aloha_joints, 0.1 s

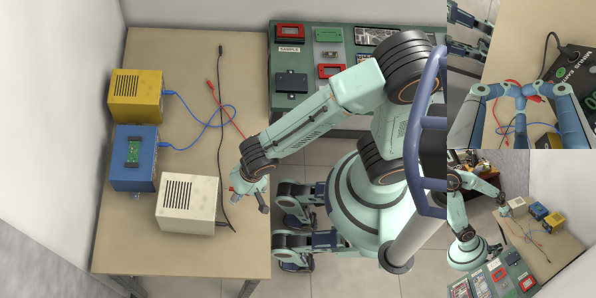R joints -20 -2 133 -10 35 26, 305 103 878, 8 -1 -100, 100 3 8, 2, tips 0 -8 132, 9 4 133, -8 3 133. Torso joints 163. Base. Camera 324 506 1995, 4 -42 -91, -99 -15 3
[-0.346, -0.036, 2.315, -0.182, 0.612, 0.455, 0.01, 0.000, -0.008, 0.132, 0.009, 0.004, 0.133, -0.008, 0.003, 0.133, 0.163, 0.000, 0.000, 0.000]

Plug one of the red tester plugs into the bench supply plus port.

[-0.397, 0.029, 2.323, -0.209, 0.542, 0.509, 0.00, 0.000, -0.006, 0.130, 0.003, 0.002, 0.130, -0.002, 0.001, 0.129, 0.163, 0.000, 0.000, 0.000]
